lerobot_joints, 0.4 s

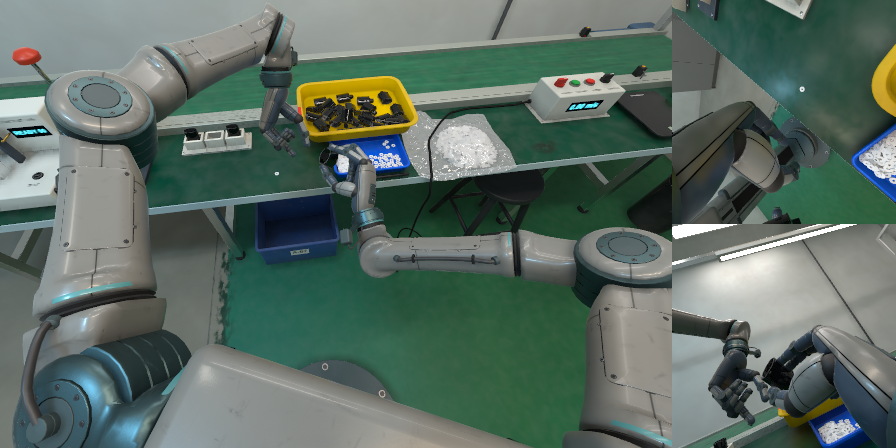R joints 86 21 60 106 -76 88 -19, 528 148 158, 45 89 -1, 69 -33 64, 29, tips 15 25 122, 23 69 123, 6 69 123, -8 29 64, -17 31 57. L joints 112 34 55 57 82 130 -110, 576 244 126, -19 -67 -72, 40 -72 56, 11, tips 15 -26 122, 15 -69 123, 6 -36 87, -9 -31 78, -19 -32 70. Torso joints 679. Camera 117 19 572, 52 15 -84, 28 -96 0
{"right_j1.pos": 85.9, "right_j2.pos": 20.5, "right_j3.pos": 60.4, "right_j4.pos": 105.6, "right_j5.pos": -76.1, "right_j6.pos": 88.0, "right_j7.pos": -19.3, "right_grip.pos": 32, "right_thumb_x.pos": 14.7, "right_thumb_y.pos": 24.5, "right_thumb_z.pos": 122.0, "right_index_x.pos": 23.4, "right_index_y.pos": 68.8, "right_index_z.pos": 123.2, "right_middle_x.pos": 6.1, "right_middle_y.pos": 69.2, "right_middle_z.pos": 123.2, "right_ring_x.pos": -7.5, "right_ring_y.pos": 29.0, "right_ring_z.pos": 64.2, "right_little_x.pos": -17.3, "right_little_y.pos": 30.5, "right_little_z.pos": 56.9, "left_j1.pos": 112.1, "left_j2.pos": 34.5, "left_j3.pos": 54.5, "left_j4.pos": 56.6, "left_j5.pos": 82.3, "left_j6.pos": 129.5, "left_j7.pos": -110.0, "left_grip.pos": 12, "left_thumb_x.pos": 15.3, "left_thumb_y.pos": -26.0, "left_thumb_z.pos": 121.7, "left_index_x.pos": 15.3, "left_index_y.pos": -68.7, "left_index_z.pos": 123.0, "left_middle_x.pos": 5.9, "left_middle_y.pos": -36.3, "left_middle_z.pos": 86.9, "left_ring_x.pos": -8.7, "left_ring_y.pos": -31.4, "left_ring_z.pos": 78.4, "left_little_x.pos": -18.6, "left_little_y.pos": -32.2, "left_little_z.pos": 70.2, "t1.pos": 679.5}

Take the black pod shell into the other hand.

{"right_j1.pos": 80.5, "right_j2.pos": 12.5, "right_j3.pos": 67.7, "right_j4.pos": 103.6, "right_j5.pos": -63.5, "right_j6.pos": 90.6, "right_j7.pos": -19.8, "right_grip.pos": 16, "right_thumb_x.pos": 17.1, "right_thumb_y.pos": 49.6, "right_thumb_z.pos": 113.0, "right_index_x.pos": 21.9, "right_index_y.pos": 54.8, "right_index_z.pos": 120.2, "right_middle_x.pos": 5.7, "right_middle_y.pos": 55.8, "right_middle_z.pos": 118.3, "right_ring_x.pos": -7.8, "right_ring_y.pos": 29.2, "right_ring_z.pos": 63.7, "right_little_x.pos": -16.8, "right_little_y.pos": 30.5, "right_little_z.pos": 57.9, "left_j1.pos": 119.0, "left_j2.pos": 37.6, "left_j3.pos": 49.8, "left_j4.pos": 73.0, "left_j5.pos": 68.5, "left_j6.pos": 117.6, "left_j7.pos": -100.9, "left_grip.pos": 12, "left_thumb_x.pos": 15.4, "left_thumb_y.pos": -25.3, "left_thumb_z.pos": 122.5, "left_index_x.pos": 15.5, "left_index_y.pos": -68.4, "left_index_z.pos": 123.2, "left_middle_x.pos": 5.8, "left_middle_y.pos": -36.5, "left_middle_z.pos": 86.3, "left_ring_x.pos": -8.7, "left_ring_y.pos": -31.4, "left_ring_z.pos": 78.1, "left_little_x.pos": -18.3, "left_little_y.pos": -32.7, "left_little_z.pos": 70.9, "t1.pos": 679.7}
